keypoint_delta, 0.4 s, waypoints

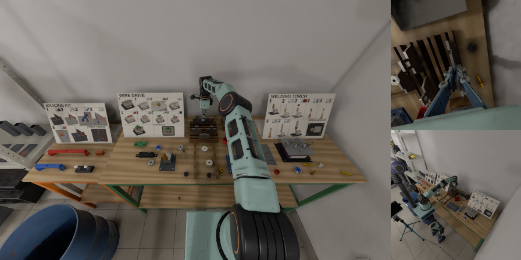R 59 661 721, 0 100 1, -1 -1 100, 6. Base. Camera 730, 0 74 68, 100 0 0

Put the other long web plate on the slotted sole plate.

R511422484500500506500500495 B500500500
